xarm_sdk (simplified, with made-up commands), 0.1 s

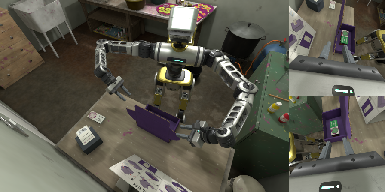R 381 -255 244, 20 72 -67, 96 -28 -1, 37. L 538 91 269, -22 -74 -64, -96 28 1, 38. Base. Camera 866 27 969, -57 -19 -80, -26 96 -5
right.set_servo_cartesian([380.7, -254.7, 243.8, -179.0, -48.2, 73.1])
right.set_gripper_position(289)
left.set_servo_cartesian([538.3, 90.5, 269.2, 179.2, -50.3, -105.6])
left.set_gripper_position(296)
base.move(0.0, 0.0, 0.0)

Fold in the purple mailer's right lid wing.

right.set_servo_cartesian([380.7, -254.7, 243.6, -178.9, -48.2, 73.1])
right.set_gripper_position(265)
left.set_servo_cartesian([538.3, 90.6, 269.2, 179.1, -50.3, -105.5])
base.move(-0.1, 0.0, 0.0)
